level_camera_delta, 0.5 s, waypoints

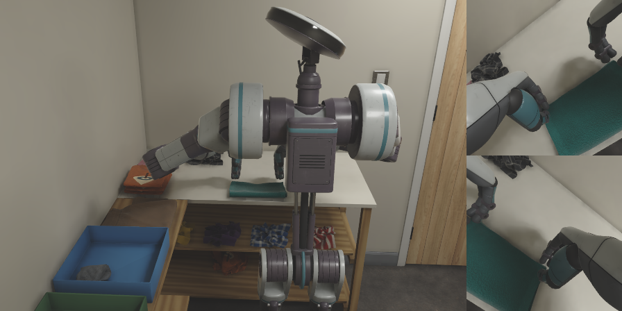R 226 951 1902, -1 93 -38, -4 38 93, 14, tips 22 41 152, 30 75 153, 6 77 153. L 9 953 1905, -2 92 -39, -12 -39 -92, 3, tips 23 -49 150, 30 -70 152, 6 -75 153. Base. Camera 1815, 0 41 91, 100 0 0

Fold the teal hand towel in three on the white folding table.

R501503506495500501508t500495502i500504502m500503501 L500503506495500501519t499512503i500491503m500496501 B500500500
